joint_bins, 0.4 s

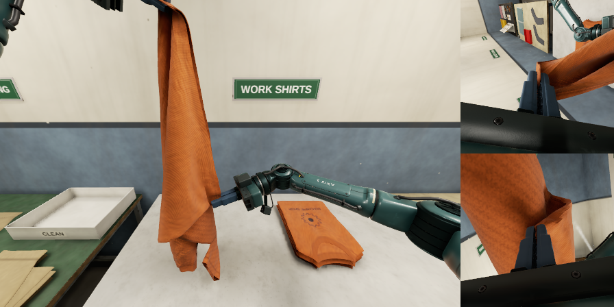R joints 82 32 -86 85 -26 53 -78, 474 41 1180, -22 94 -27, -97 -23 1, 3. L joints 126 19 -45 33 -62 106 -142, 468 119 1616, 8 -88 -47, 30 47 -83, 3. Torso joints 504. Base. Head 0 22. Camera 122 0 1469, 93 0 -37, 0 -100 0

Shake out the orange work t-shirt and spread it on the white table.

128 128 128 128 128 128 128 0 128 128 128 128 128 128 128 11 128 128 128 128 128 128
